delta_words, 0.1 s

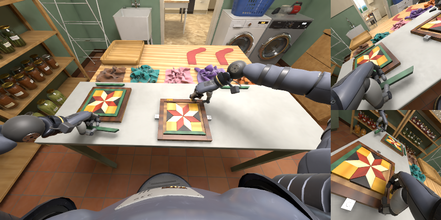R 183 455 393, -3 100 -6, -99 -2 16, 14, tips 18 27 107, 17 69 108, 6 43 74, -10 41 66, -21 39 59. L -314 457 237, 20 98 -2, -13 1 -99, 3, tips 18 -33 107, 18 -59 108, 7 -44 67, -10 -40 60, -21 -39 54. Camera 499, 0 80 60, 100 0 0

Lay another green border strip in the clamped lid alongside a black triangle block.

R right 32 down 1 away 19 tipaway 1 cw 9 open 3t499496500i500499500m500501500r500499499l500501500 L right 49 up 13 away 8 cw 8 tipright 1 close 3t500494497i501506497m500500497r500499498l500499498
